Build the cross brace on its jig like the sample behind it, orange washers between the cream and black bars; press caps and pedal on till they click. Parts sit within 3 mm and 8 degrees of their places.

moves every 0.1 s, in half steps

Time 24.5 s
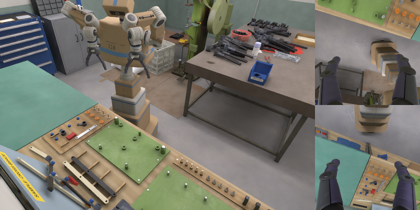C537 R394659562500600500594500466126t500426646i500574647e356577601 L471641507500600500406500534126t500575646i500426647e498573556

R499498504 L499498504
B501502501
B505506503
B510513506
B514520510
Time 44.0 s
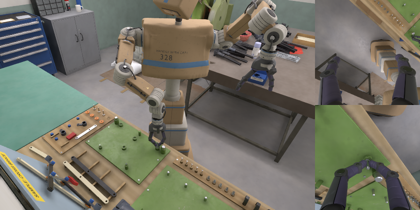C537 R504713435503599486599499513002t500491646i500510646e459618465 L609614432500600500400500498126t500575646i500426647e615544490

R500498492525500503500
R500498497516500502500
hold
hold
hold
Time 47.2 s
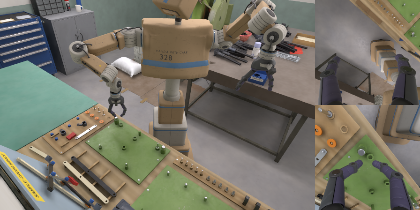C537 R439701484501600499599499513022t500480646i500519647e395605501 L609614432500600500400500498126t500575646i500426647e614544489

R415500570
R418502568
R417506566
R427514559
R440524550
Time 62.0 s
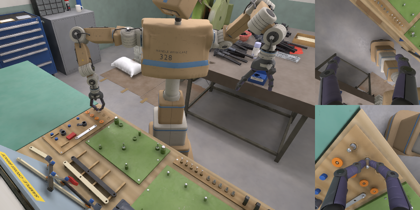C537 R402715513500600500599500512005t500488646i500510647e386598541 L609614432500600500400500498126t500575646i500426647e614544489

Rt500509495i500486492
R501496501t500511495i500485493
R501486501t500511495i500485493
R504474499499502501500
R514460492497502500500
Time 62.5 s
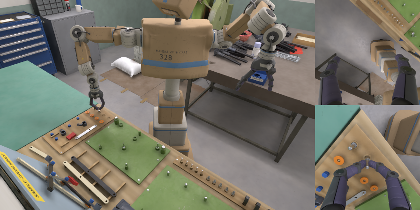C537 R402712513500600499599500512003t500490645i500509646e386598543 L608614432500600500400500498126t500575646i500426647e614544489

R529448481497500500500
R547448463494500500500
R566454445490500498500
R578466434490500498500
R581476431490500498500
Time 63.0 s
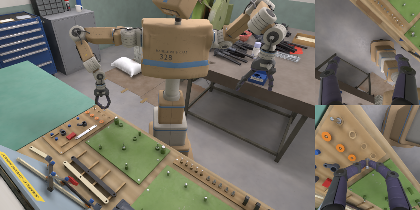C537 R418701499501600492599500512003t500490645i500509646e386598539 L609614432500600500400500498126t500575646i500426647e614544489

R582482430489500500500
R581488431487500498500
R583492431489500497500
R583494431489500497500
R582494429487500498500
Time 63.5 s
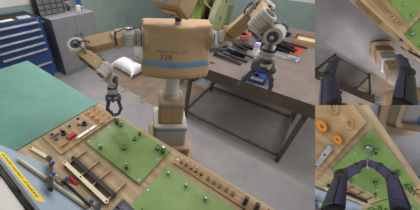C537 R439699479502598481599500512003t500490645i500509646e391605511 L609614432500600500400500498126t500575646i500426647e614544489

R583498431487500498500
R583500431487500498500
R582504432489500500500
R579510432489500500500e572518417
R575518436489500500500e571520432
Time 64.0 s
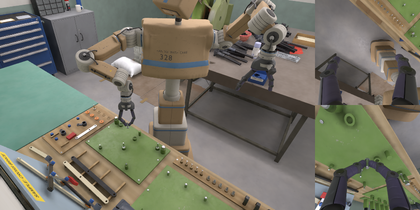C537 R461701460503596471599500512003t500490645i500509646e408611485 L609614432500600500400500498126t500575646i500426647e614544489

R563528448490500498500e559526454
R549534461493500498500
R526530481
R510522493496500499500
R503510500
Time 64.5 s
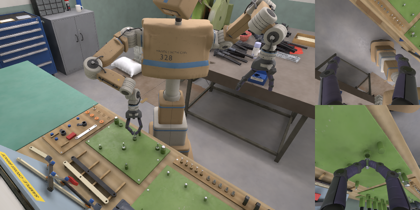C537 R470709452504594467599500511003t500490645i500509646e418618479 L609614432500600500400500498126t500575646i500426647e615544490

hold
R500498503
hold
hold
R500504503
R499512504
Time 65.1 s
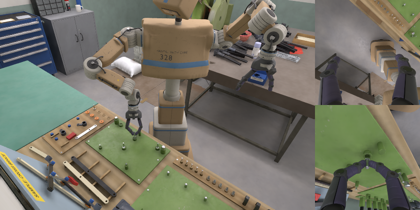C537 R470710452504594467599500512003t500490645i500509646e418619479 L609614432500600500400500498126t500575646i500426647e615544489

R499510504
R501506504
R501502504
R500500506
R500498508
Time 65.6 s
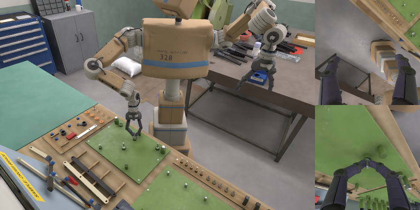C537 R469712453504594467599500511003t500490645i500509646e417620480 L609614432500600500400500498126t500575646i500426647e615544489

hold
R500498503503500500500
R500498500507500502500t500507497i500490496
R503498497516500502500t500504498i500494498
R502500493521500502500
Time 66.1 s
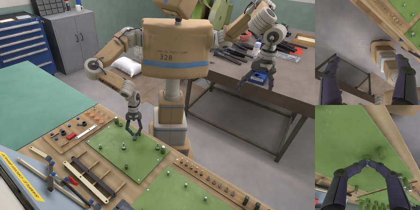C537 R470712453503596472599500512003t500489645i500509646e419619478 L609614432500600500400500498126t500575646i500426647e615544489

R500500492525500503500
R502498490527500505500t500505498
R503498492528500503500
R502498493525500503500
R501496496516500502500
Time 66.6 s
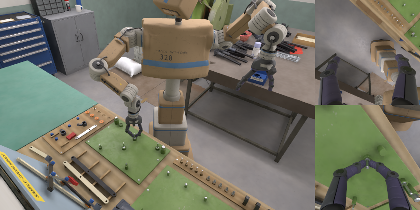C537 R470713451500600496599500512004t500489645i500510646e427617473 L609614432500600500400500498126t500575646i500426647e615544489

hold
hold
hold
hold
R500498503
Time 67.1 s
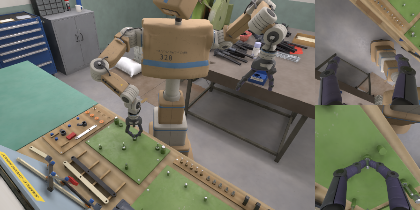C537 R470713451500600499599500512004t500489645i500510646e428617472 L609614432500600500400500498126t500575646i500426647e615544490

R497498503
hold
hold
hold
Rt500502499i500496499
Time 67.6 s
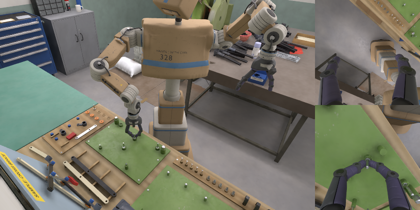C537 R470713451500600499599500512004t500489645i500510646e428617472 L609614432500600500400500498126t500575646i500426647e615544489

Rt500501500i500499500
Rt500498500i500502500
Rt500496500i500504500
R500498503t500492500i500509500
hold
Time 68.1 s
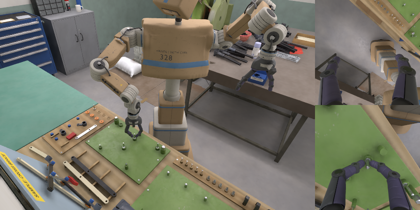C537 R469713451500600499599500512013t500484646i500514647e428617472 L609614432500600500400500498126t500575646i500426647e615544489

Rt500496500i500505500
hold
R500492503
R500482503
R493468510500498500500
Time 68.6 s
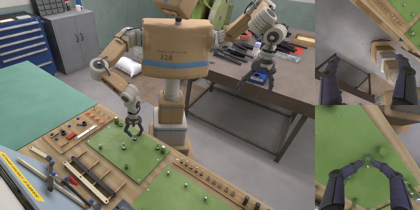C537 R469711451500600499599500512022t500481646i500519647e427616472 L609614432500600500400500498126t500575646i500426647e615544489

R481456521500492500500
R461454537500484500500
R439464555500476500500e436468534
R427476568501472501500
R419484575501470501500
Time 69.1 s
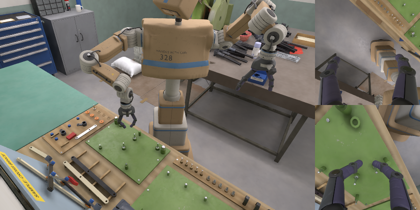C537 R457702462500600498596500528022t500481646i500519647e413609480 L609614432500600500400500498126t500575646i500426647e615544490

R419490575501470501500
R421494576503468500500
R422498575503468500500
R421498576500468500500
R421498573500470500500
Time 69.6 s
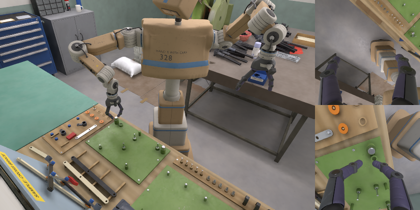C537 R435701482501600499584500554022t500480646i500519647e393606504 L609614432500600500400500498126t500575646i500426647e614544489

R421498573501470501500
R422496572501468501500
R422496575501466501500
R422498575499468501500
R422500575499468501500
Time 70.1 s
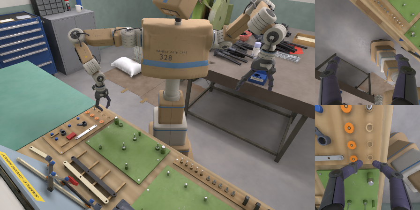C537 R414701501501600499565500576022t500480646i500519647e386599535 L609614432500600500400500498126t500575646i500426647e614544489

R419502575500468500500e507474599
R425506572500468500500
R431514567500472503500
R442522555500476503500
R461526537500484500500
